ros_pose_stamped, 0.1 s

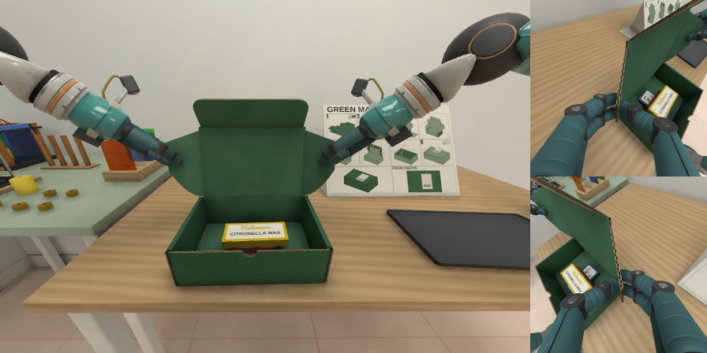R 549 -127 952, 38 61 -70, 76 -64 -14, 0, tips 0 -6 144, 12 7 146, -12 8 146. L 539 182 955, 44 -59 -68, -72 -68 12, 0, tips 0 7 145, 12 -6 147, -12 -7 146. Base. Head 0 24. Camera 200 0 1064, 92 0 -40, 0 -100 0
right_pose: {position: {x: 0.5485, y: -0.1267, z: 0.9518}, orientation: {x: -0.847, y: -0.364, z: -0.317, w: 0.222}}
right_gripper: {position: 0.0000}
right_thumb: {thumb_x: 0.0000, thumb_y: -0.0063, thumb_z: 0.1444}
right_index: {index_x: 0.0115, index_y: 0.0066, index_z: 0.1459}
right_middle: {middle_x: -0.0115, middle_y: 0.0084, middle_z: 0.1464}
left_pose: {position: {x: 0.5385, y: 0.1819, z: 0.9553}, orientation: {x: 0.850, y: -0.342, z: 0.341, w: 0.210}}
left_gripper: {position: 0.0000}
left_thumb: {thumb_x: 0.0000, thumb_y: 0.0073, thumb_z: 0.1447}
left_index: {index_x: 0.0115, index_y: -0.0057, index_z: 0.1466}
left_middle: {middle_x: -0.0115, middle_y: -0.0072, middle_z: 0.1461}
base: {forward: 0.0000, left: 0.0000, turn_left: 0.000}
head: {pan: -0.002, tilt: 0.414}

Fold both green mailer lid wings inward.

right_pose: {position: {x: 0.5413, y: -0.1151, z: 0.9518}, orientation: {x: -0.876, y: -0.288, z: -0.324, w: 0.214}}
right_thumb: {thumb_x: 0.0000, thumb_y: 0.0167, thumb_z: 0.1298}
right_index: {index_x: 0.0115, index_y: -0.0109, index_z: 0.1361}
right_middle: {middle_x: -0.0115, middle_y: -0.0122, middle_z: 0.1364}
left_pose: {position: {x: 0.5311, y: 0.1704, z: 0.9573}, orientation: {x: 0.875, y: -0.269, z: 0.346, w: 0.205}}
left_thumb: {thumb_x: 0.0000, thumb_y: -0.0170, thumb_z: 0.1299}
left_index: {index_x: 0.0115, index_y: 0.0148, index_z: 0.1357}
left_middle: {middle_x: -0.0115, middle_y: 0.0122, middle_z: 0.1365}
base: {forward: -0.0001, left: 0.0002, turn_left: 0.000}
